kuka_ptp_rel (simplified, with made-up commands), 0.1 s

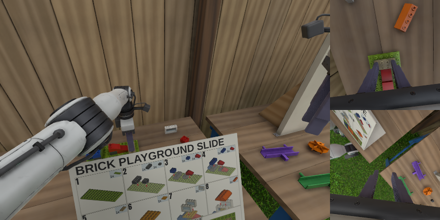R joints 127 48 -110 85 -66 101 -31, 479 -305 324, 0 0 -100, 91 -41 0, 38. L joints 90 -15 130 32 55 71 -79, 636 216 29, 0 0 -100, -93 -38 0, 37. Torso joints 283. Base. Camera 155 9 552, 83 9 -55, 11 -99 0

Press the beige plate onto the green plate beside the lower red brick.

R: PTP_REL {A1 0.31, A2 0.44, A3 0.06, A4 0.62, A5 0.01, A6 0.06, A7 0.24}
L: PTP_REL {A1 2.91, A2 -1.71, A3 0.24, A4 4.51, A5 0.49, A6 0.00, A7 -1.92}
L: GRIP(36.8)
